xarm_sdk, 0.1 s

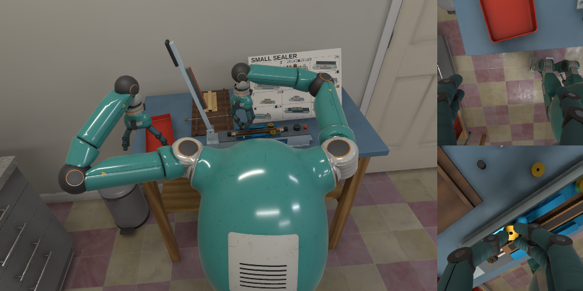R 403 67 96, -1 1 -100, -40 -91 0, 6, tips 0 -10 144, 12 13 146, -12 12 146. L 183 403 174, 0 0 -100, 0 -100 0, 126, tips 0 75 145, 12 -74 147, -12 -74 147. Base. Camera -554 28 826, 74 11 -66, 8 -99 -8
right.set_servo_cartesian([403.3, 67.4, 95.9, -179.8, 0.6, -23.8])
right.set_gripper_position(38)
right.move_thumb(0.0, -10.3, 143.7)
right.move_index(11.5, 12.6, 145.6)
right.move_middle(-11.5, 12.4, 145.7)
left.set_servo_cartesian([182.9, 403.5, 173.6, 180.0, 0.0, 0.0])
left.set_gripper_position(850)
left.move_thumb(0.0, 75.1, 145.5)
left.move_index(11.5, -74.0, 146.6)
left.move_middle(-11.5, -74.0, 146.6)
base.move(0.0, 0.0, 0.0)

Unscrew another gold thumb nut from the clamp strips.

right.set_servo_cartesian([402.1, 68.3, 94.9, -180.0, 0.9, -24.8])
right.set_gripper_position(23)
right.move_thumb(0.0, -11.8, 143.7)
right.move_index(11.5, 12.6, 145.1)
right.move_middle(-11.5, 12.4, 145.2)
left.set_servo_cartesian([183.2, 404.0, 173.6, 180.0, 0.0, 0.0])
base.move(0.0, 0.2, 0.0)
